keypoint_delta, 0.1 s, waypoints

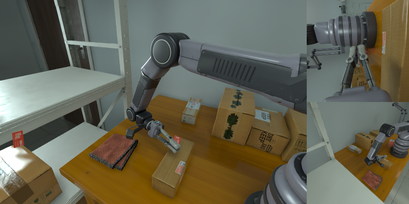R 67 319 331, 65 14 -75, -28 96 -7, 1. Camera 436, 0 45 89, 100 -1 0

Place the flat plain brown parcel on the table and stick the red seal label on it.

R509510497482486485486477484
